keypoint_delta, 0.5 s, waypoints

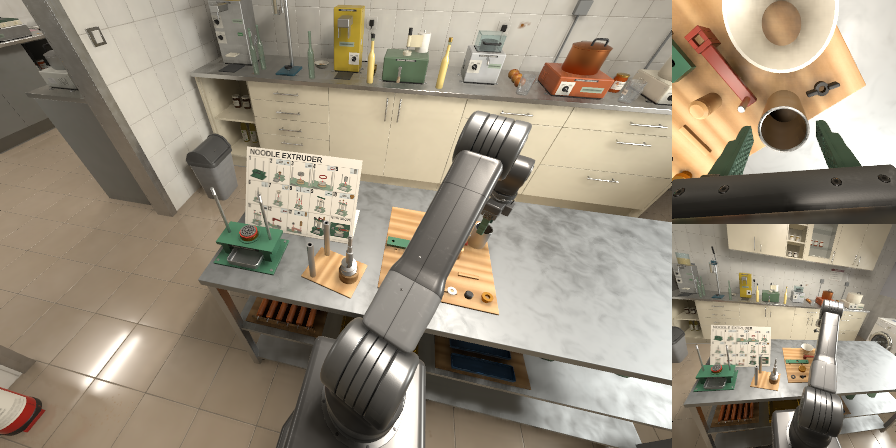R 508 660 654, 0 100 0, 70 0 71, 68. Base. Head 13 45. Camera 762, 0 71 71, 100 0 0

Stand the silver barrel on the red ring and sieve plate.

R500529499499501501499501501 B500500500
